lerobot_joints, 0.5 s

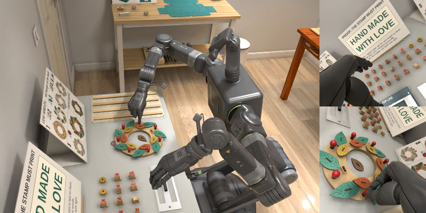R joints 107 52 -97 120 84 -49 16, 454 -95 875, 1 2 -100, 57 82 2, 0, tips 13 41 125, 17 51 126, 7 43 71, -10 41 63, -21 40 57. L joints 117 83 -62 97 88 -98 14, 424 480 1109, 3 0 -100, -100 0 -3, 96, tips 15 12 123, 21 -106 124, 4 -106 125, -13 -107 122, -28 -104 102. Torso joints 185. Base. Camera 597 1097 1898, -16 -77 -62, -98 17 3
{"right_j1.pos": 107.2, "right_j2.pos": 51.6, "right_j3.pos": -97.4, "right_j4.pos": 119.9, "right_j5.pos": 84.1, "right_j6.pos": -49.2, "right_j7.pos": 16.4, "right_grip.pos": 0, "right_thumb_x.pos": 13.2, "right_thumb_y.pos": 41.1, "right_thumb_z.pos": 125.0, "right_index_x.pos": 17.1, "right_index_y.pos": 51.4, "right_index_z.pos": 125.7, "right_middle_x.pos": 6.6, "right_middle_y.pos": 43.4, "right_middle_z.pos": 70.9, "right_ring_x.pos": -9.6, "right_ring_y.pos": 40.8, "right_ring_z.pos": 62.8, "right_little_x.pos": -21.2, "right_little_y.pos": 39.5, "right_little_z.pos": 56.9, "left_j1.pos": 117.5, "left_j2.pos": 82.5, "left_j3.pos": -61.9, "left_j4.pos": 96.9, "left_j5.pos": 88.5, "left_j6.pos": -98.4, "left_j7.pos": 13.8, "left_grip.pos": 100, "left_thumb_x.pos": 15.1, "left_thumb_y.pos": 12.0, "left_thumb_z.pos": 123.1, "left_index_x.pos": 21.1, "left_index_y.pos": -105.7, "left_index_z.pos": 124.2, "left_middle_x.pos": 4.0, "left_middle_y.pos": -106.2, "left_middle_z.pos": 125.3, "left_ring_x.pos": -12.5, "left_ring_y.pos": -106.9, "left_ring_z.pos": 121.5, "left_little_x.pos": -28.1, "left_little_y.pos": -104.4, "left_little_z.pos": 102.2, "t1.pos": 185.0, "forward.pos": 0.0, "left.pos": 0.0, "turn_left.pos": 0.0}

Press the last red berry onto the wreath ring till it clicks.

{"right_j1.pos": 107.4, "right_j2.pos": 50.7, "right_j3.pos": -94.9, "right_j4.pos": 120.9, "right_j5.pos": 91.6, "right_j6.pos": -50.2, "right_j7.pos": 6.5, "right_grip.pos": 0, "right_thumb_x.pos": 15.5, "right_thumb_y.pos": 46.8, "right_thumb_z.pos": 123.0, "right_index_x.pos": 16.8, "right_index_y.pos": 47.6, "right_index_z.pos": 124.5, "right_middle_x.pos": 6.6, "right_middle_y.pos": 43.4, "right_middle_z.pos": 70.5, "right_ring_x.pos": -9.7, "right_ring_y.pos": 40.9, "right_ring_z.pos": 62.3, "right_little_x.pos": -20.6, "right_little_y.pos": 39.2, "right_little_z.pos": 57.0, "left_j1.pos": 117.5, "left_j2.pos": 82.5, "left_j3.pos": -61.9, "left_j4.pos": 96.9, "left_j5.pos": 88.5, "left_j6.pos": -98.3, "left_j7.pos": 13.8, "left_grip.pos": 100, "left_thumb_x.pos": 15.1, "left_thumb_y.pos": 12.0, "left_thumb_z.pos": 123.1, "left_index_x.pos": 21.1, "left_index_y.pos": -105.7, "left_index_z.pos": 124.2, "left_middle_x.pos": 4.0, "left_middle_y.pos": -106.2, "left_middle_z.pos": 125.3, "left_ring_x.pos": -12.5, "left_ring_y.pos": -106.9, "left_ring_z.pos": 121.5, "left_little_x.pos": -28.1, "left_little_y.pos": -104.4, "left_little_z.pos": 102.2, "t1.pos": 185.0, "forward.pos": 0.0, "left.pos": -0.2, "turn_left.pos": 0.0}
